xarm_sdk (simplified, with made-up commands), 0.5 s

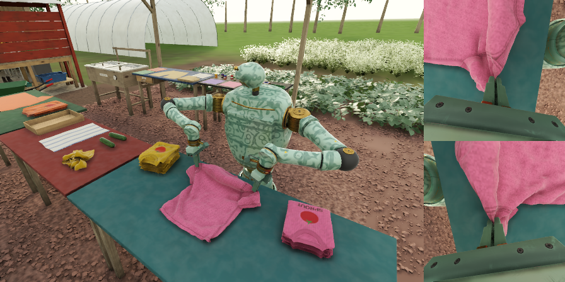R 406 -174 86, 5 14 -99, 99 15 7, 3. L 407 179 86, 5 -22 -97, -98 15 -9, 2. Base. Camera 1175 501 786, -71 -52 -48, -59 81 -2
right.set_servo_cartesian([405.7, -173.6, 86.4, 176.1, -7.4, 99.1])
right.set_gripper_position(20)
left.set_servo_cartesian([406.9, 179.3, 86.2, -175.0, -12.1, -99.9])
left.set_gripper_position(18)
base.move(0.0, 0.0, 0.0)

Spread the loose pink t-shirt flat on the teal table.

right.set_servo_cartesian([387.3, -174.1, 74.5, 175.4, -7.4, 100.0])
right.set_gripper_position(30)
left.set_servo_cartesian([388.8, 179.8, 74.3, -174.0, -12.1, -100.6])
left.set_gripper_position(0)
base.move(0.0, 0.2, 0.0)
